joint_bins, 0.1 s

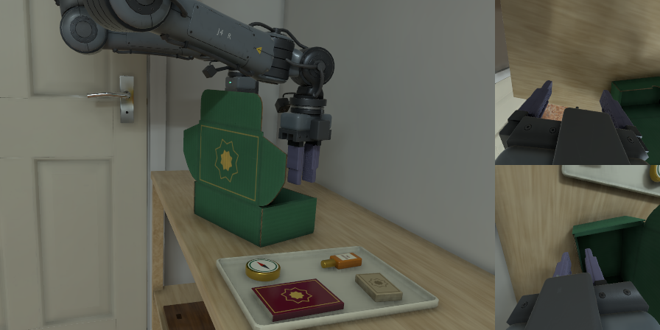R joints 13 -8 -19 68 26 -82 66, 477 -98 105, 0 0 -100, -95 -30 0, 30. L joints 4 0 -5 92 -1 -96 5, 454 212 169, 0 0 -100, 0 -100 0, 94. Torso joints 667. Camera 81 -801 283, 36 91 -20, 93 -36 5

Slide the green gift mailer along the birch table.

128 127 129 126 127 130 128 80 128 128 128 128 128 128 128 255 128
